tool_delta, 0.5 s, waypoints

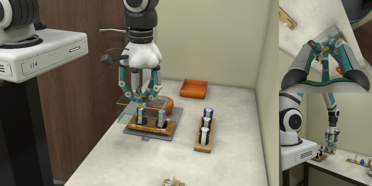R 4 311 670, 0 100 1, 31 -1 95, 9, tips 0 -12 146, 16 -5 146, 7 10 146, -7 10 146, -19 -6 146. Base. Camera 473, 0 41 91, 100 0 0

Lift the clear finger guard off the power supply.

R500483576501500500491t500512492i481507488m491484489r509484489l519506488 B500500500
